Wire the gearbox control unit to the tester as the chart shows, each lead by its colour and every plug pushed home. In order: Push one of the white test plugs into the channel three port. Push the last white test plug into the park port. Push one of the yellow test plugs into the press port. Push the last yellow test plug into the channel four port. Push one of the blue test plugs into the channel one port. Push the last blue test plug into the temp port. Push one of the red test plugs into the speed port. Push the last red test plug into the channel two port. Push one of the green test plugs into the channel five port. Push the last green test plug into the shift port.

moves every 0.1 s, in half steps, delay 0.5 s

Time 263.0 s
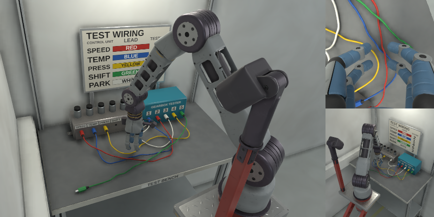C533 R485699477505600501493501400027t518479647i518522647m482522647r482479647e525559445

R409504413498476500500
R420502425498484500500
R433502436498490500500
R446502447
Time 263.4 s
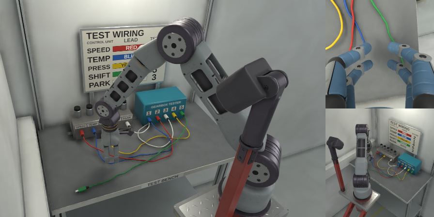C533 R463699457505600502524501403027t518479647i518522647m482522647r482479647e514563433

R457502459
R471500472500500502500
hold
R497500497
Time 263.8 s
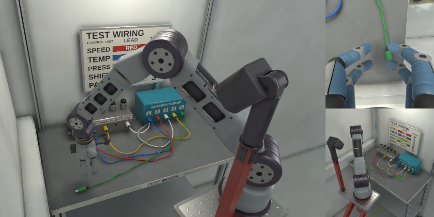C533 R446700440505600502539500408027t518479647i518522647m482522647r482479647e506569424

hold
hold
R528500514500492500500
R551500524500484500500
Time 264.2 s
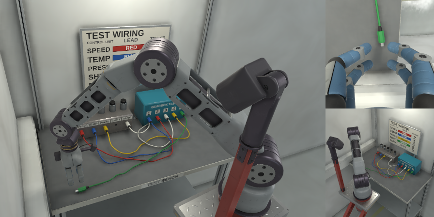C533 R438700433505600502540500408027t518479647i518522647m482522647r482479647e503572421

R561498528498482500500
R550500521500486498500
R532500513
R511502503500498500500
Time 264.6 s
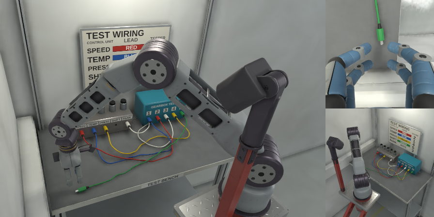C533 R438700433504600502540501408027t518479647i518522647m482522647r482479647e504571421

hold
hold
hold
R500520502
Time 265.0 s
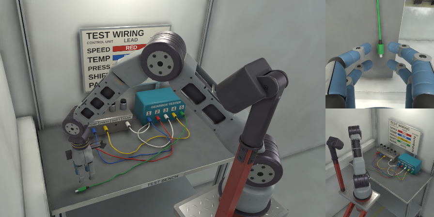C533 R448700437504600502549500413027t518479647i518522647m482522647r482479647e508567423

R500540502
R500558502
R502560500
R502556500
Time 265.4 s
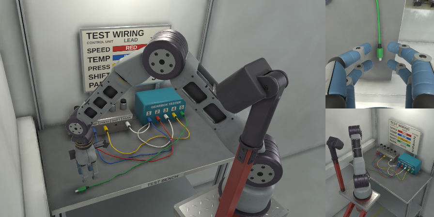C533 R449700438504600502550500413027t518479647i518522647m482522647r482479647e508567424

R500546500502500500500t500502500i500498500m500498500r500503500
R498532500t500505500i500495500m500494500r500505500
R500522498500500500500
R500510500t500509497i500488496m500488496r500512496
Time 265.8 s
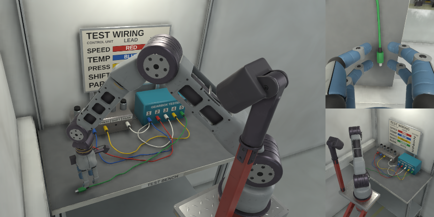C533 R450710438504600502550500413027t518479647i518522647m482522647r482479647e504572425

R500504500t500501500i500499500m500499500r500502500
Ri500500501
Rt500499501i500502502r500498501
Rt500504500i500497500
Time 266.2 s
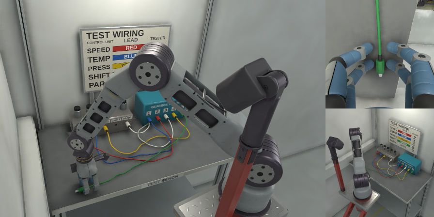C533 R450717438505600503550500413020t518483647i518518647m482518647r482482647e500577425

Ri500494500r500499500
Rt500505500
Rt500504500i500495500
Rt500504500i500495500
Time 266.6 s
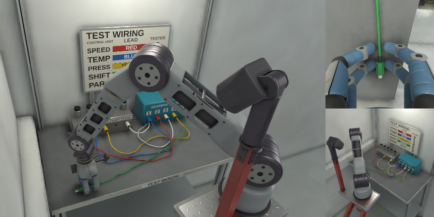C533 R450718438505600503550500413015t518484647i518516647m482515646r482485646e500577425

Rt500505500i500495500
Ri500494500
Rt501506499i500493499
Rt500507499i500492499
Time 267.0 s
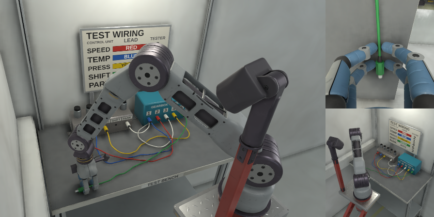C533 R450718438505600503550500413004t518490646i518510647m482515646r482484646e500577425

Rt500508496i500488494m500492497r500508497
Rt500521489i500470483m500474488r500526488
Rt500532479i500456467m500459475r500540476
Rt500535476i500453462m500457470r500542471
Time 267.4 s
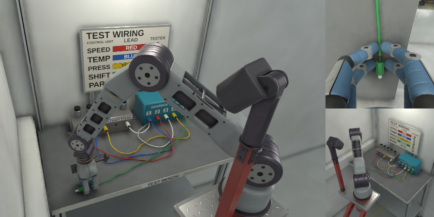C533 R450718438505600503550500413001t518491648i518508648m482516646r482484646e500577425

hold
Ri500457465m500458471
Rr500541472
hold
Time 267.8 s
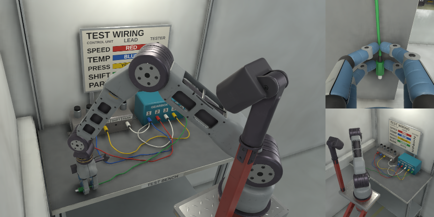C533 R450718438505600503550500413000t518493647i518506647m482513646r482487645e500577425

hold
R500478500
R500452500500502500500
R501422506500510500500
R506412517500524498500
R519424551500542498500
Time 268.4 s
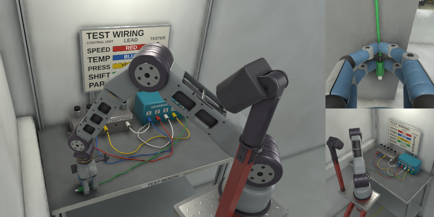C533 R450718438505600503550500413000t518494647i518504647m482513645r482488645e500577425

R529452584500556498500
R535480601500564498500
R535492599500566500500
R533500593501566498500
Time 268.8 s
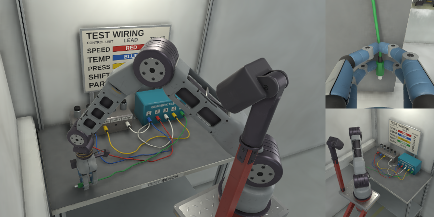C533 R450707439505600502546500411000t518494647i518504647m482513645r482488645e506569425

R530500589501566498500
R529500585500566498500
R530500587500566500500t501533477
R530500587500566500500
